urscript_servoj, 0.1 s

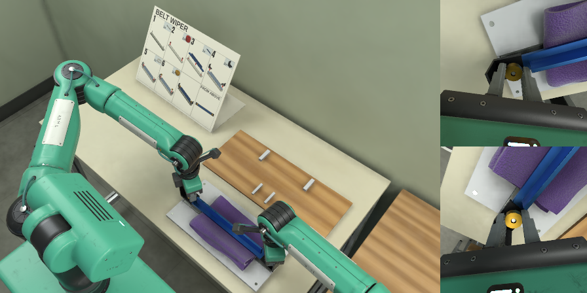R joints 93 43 -99 125 -92 83 127, 449 -148 47, 0 0 -100, 71 71 0, 25. L joints 102 43 -108 126 -89 77 -126, 449 156 49, 0 0 -100, -46 -89 -1, 25. Torso joints 585. Base. Camera 20 -370 1131, 45 42 -79, 67 -74 -1
servoj([1.6306, 0.7522, -1.7280, 2.1876, -1.6032, 1.4502, 2.2212]) # right
rq_move(197) # right
servoj([1.7748, 0.7487, -1.8879, 2.1971, -1.5614, 1.3440, -2.1955]) # left
rq_move(197) # left
set_torso([0.585])
set_base([0.000, 0.000, 0.0000])

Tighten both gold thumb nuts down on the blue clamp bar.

servoj([1.6390, 0.7568, -1.7299, 2.1927, -1.5984, 1.4436, 2.6578]) # right
rq_move(255) # right
servoj([1.7838, 0.7494, -1.8947, 2.1972, -1.5486, 1.3346, -2.6380]) # left
rq_move(255) # left
set_torso([0.584])
set_base([0.000, 0.000, 0.0003])
